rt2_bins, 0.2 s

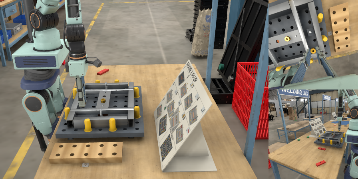R 250 -377 964, 0 -1 -100, 0 -100 1, 22. Base. Camera 465 -1492 1523, 0 91 -42, 100 -1 -2

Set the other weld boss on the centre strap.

0 146 167 128 128 128 128 235 128 128 128
